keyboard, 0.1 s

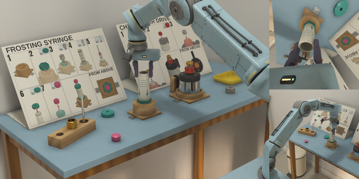R -3 491 1501, 0 100 0, -99 0 16, 39. Base. Camera 644, -1 34 94, 100 3 0

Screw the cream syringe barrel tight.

> d2 w3 e11 x10
